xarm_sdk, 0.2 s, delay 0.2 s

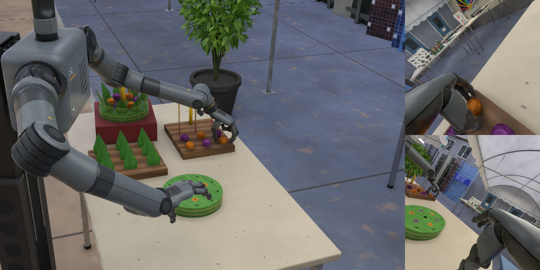R 471 -165 172, 29 41 -87, 66 57 49, 96, tips 17 -13 122, 29 106 123, 6 107 125, -18 107 121. L 579 483 51, 0 -1 -100, -100 -1 0, 48, tips 17 -15 123, 26 -79 125, 6 -79 124, -13 -40 67. Base. Camera 547 -1357 1038, -3 88 -47, 100 5 3
right.set_servo_cartesian([470.6, -165.1, 172.4, 150.6, -5.9, 134.2])
right.set_gripper_position(850)
right.move_thumb(16.9, -12.8, 121.9)
right.move_index(29.1, 106.0, 123.5)
right.move_middle(5.6, 107.1, 124.6)
right.move_ring(-18.0, 106.9, 121.1)
left.set_servo_cartesian([578.8, 483.1, 50.6, 179.9, -0.4, -89.5])
left.set_gripper_position(421)
left.move_thumb(17.0, -14.9, 123.4)
left.move_index(26.5, -78.8, 124.6)
left.move_middle(5.6, -79.1, 124.4)
left.move_ring(-13.1, -40.2, 66.8)
base.move(0.0, 0.0, 0.0)

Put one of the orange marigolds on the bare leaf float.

right.set_servo_cartesian([470.5, -165.1, 172.5, 150.6, -5.9, 134.2])
right.move_thumb(16.8, -12.7, 121.9)
right.move_index(29.1, 105.9, 123.5)
right.move_middle(5.6, 107.0, 124.6)
right.move_ring(-18.0, 106.8, 121.1)
left.set_servo_cartesian([578.2, 483.5, 50.2, 180.0, -0.3, -89.4])
left.set_gripper_position(337)
left.move_thumb(17.0, -19.9, 123.4)
left.move_index(26.5, -73.8, 124.6)
left.move_middle(5.6, -74.1, 124.3)
left.move_ring(-13.1, -40.2, 66.9)
